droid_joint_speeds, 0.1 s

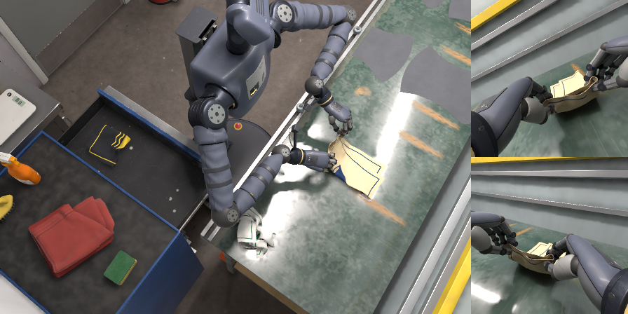R joints 48 44 -90 124 -17 -51 116, 454 -4 92, 26 60 -76, 93 4 35, 0, tips 16 45 121, 22 59 125, 4 58 124, -13 54 122, -28 57 109. L joints 54 51 -95 134 -10 -74 105, 450 105 94, 36 -25 -90, -93 -4 -36, 0, tips 15 -46 121, 22 -57 125, 4 -56 124, -12 -53 122, -27 -55 109. Torso joints 712. Base. Camera 485 -710 1581, -21 32 -92, 86 52 -2

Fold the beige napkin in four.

[0.49, -0.03, 0.12, 0.09, 0.88, -0.12, -0.27, 1.00, 0.000, 0.000, 0.000, 0.000, 0.000, 0.000, 0.000, 0.000, 0.000, 0.000, 0.000, 0.000, 0.000, 0.000, 0.000, 0.51, 0.03, 0.21, 0.06, 0.88, 0.00, -0.22, 1.00, 0.000, 0.000, 0.000, 0.000, 0.000, 0.000, 0.000, 0.000, 0.000, 0.000, 0.000, 0.000, 0.000, 0.000, 0.000, -0.002, 0.000, 0.000, 0.00]
